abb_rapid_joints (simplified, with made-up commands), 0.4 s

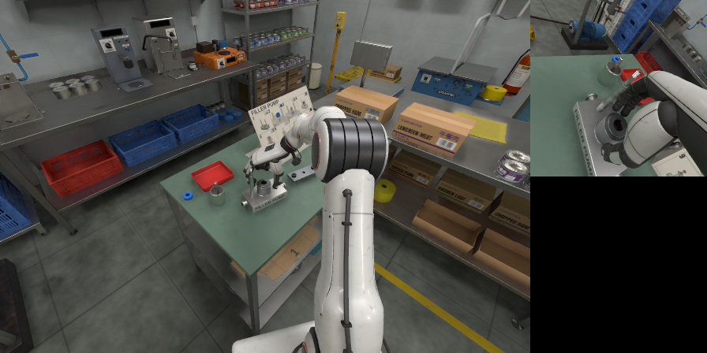R joints 14 35 86 25 70 -122, 687 -8 90, 0 2 -100, 42 91 2, 68, tips 21 22 177, 34 111 178, 9 111 178, -14 57 94, -30 56 84. Torso joints 520. Base. Head -13 42. Camera 24 138 743, 72 -16 -67, -22 -98 0
MoveAbsJ [13.7,34.9,86.3,25.5,70.1,-121.8], v10, fine, tool0;
g_MoveTo 68.1;
Set_thumb [21.3,21.7,176.6];
Set_index [33.6,111.0,178.2];
Set_middle [9.1,111.2,178.3];
Set_ring [-14.0,57.1,94.0];
Set_little [-30.4,55.6,84.2];
Set_torso [520.3];
Set_base [0.0,0.0,0.0];
Set_head [-12.7,42.2];

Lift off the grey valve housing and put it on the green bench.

MoveAbsJ [13.8,35.0,86.8,26.0,69.6,-122.2], v10, fine, tool0;
g_MoveTo 66.7;
Set_thumb [21.2,23.3,176.6];
Set_index [33.6,109.4,178.2];
Set_middle [9.1,109.2,178.3];
Set_ring [-14.1,57.6,93.2];
Set_little [-29.7,55.4,83.7];
Set_base [-0.1,0.0,0.0];
